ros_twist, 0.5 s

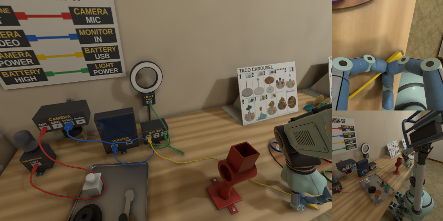R 155 -290 9, -34 -31 -89, -91 34 23, 2, tips 0 -9 131, 5 3 129, -9 6 131. Base. Camera 106 182 486, 78 -26 -56, -32 -95 0

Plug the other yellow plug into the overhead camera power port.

twist: {linear: {x: 0.000, y: 0.000, z: 0.083}, angular: {x: 0.00, y: 0.00, z: 0.00}}
gripper: {position: 0.000}
thumb: {thumb_x: 0.000, thumb_y: 0.002, thumb_z: -0.001}
index: {index_x: -0.002, index_y: 0.000, index_z: -0.002}
middle: {middle_x: 0.002, middle_y: -0.001, middle_z: -0.001}
cmd_vel: {linear: {x: 0.000, y: 0.000}, angular: {z: 0.000}}
